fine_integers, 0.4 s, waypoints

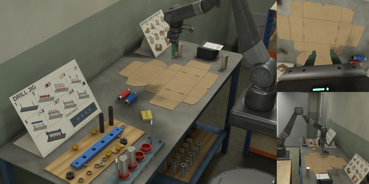R 570 -104 196, 0 1 -100, -18 98 1, 47. Base. Camera -193 1710 1147, 41 -75 -53, -88 -48 0
56986,-10420,19607,2779,-31256,-144,4748,0,0,0

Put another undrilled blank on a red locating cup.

61602,-24674,17335,2781,-31289,-22,4748,0,9,0
